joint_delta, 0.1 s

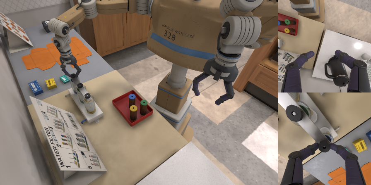R joints 88 54 -103 60 -76 6 158, 415 -517 177, 0 0 -100, 49 -87 0, 25, tips 0 -21 146, 0 20 146. L joints 138 19 -121 85 -84 45 56, 405 237 463, 0 0 -100, -1 100 0, 54, tips 0 35 146, 0 -35 147. Torso joints 629. Base. Camera 871 255 888, -58 -37 -72, -56 82 4

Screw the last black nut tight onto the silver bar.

R499500502498498500508504t500497500i500503500 L499501500500500500500501t500500500i500500500
